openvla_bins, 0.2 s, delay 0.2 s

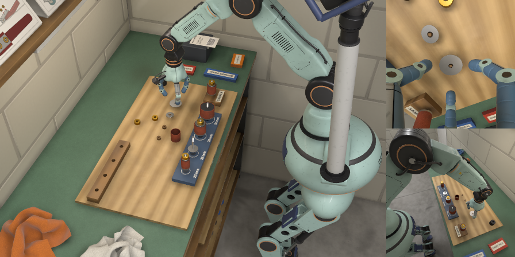R -68 -130 1877, 1 72 69, -22 -67 71, 66, tips 0 -41 147, 35 20 147, -35 21 146. Base. Camera 1268, 0 -72 -69

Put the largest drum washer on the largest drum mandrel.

128 133 132 128 128 128 111 128 130 127 126 126 127 130 127 128 128 128 128
